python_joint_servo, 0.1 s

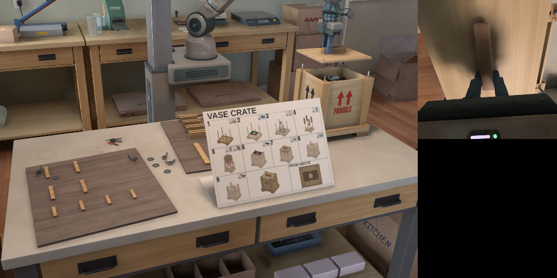R joints 46 39 -4 73 2 68 -50, 458 -461 328, 0 -1 -100, -1 -100 1, 22. Torso joints 606. Base. Camera -598 -1981 776, 30 85 -44, 94 -33 1
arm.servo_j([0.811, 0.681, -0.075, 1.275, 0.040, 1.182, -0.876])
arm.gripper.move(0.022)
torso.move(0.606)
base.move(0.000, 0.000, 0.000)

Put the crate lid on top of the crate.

arm.servo_j([0.802, 0.695, -0.071, 1.264, 0.044, 1.174, -0.866])
arm.gripper.move(0.000)
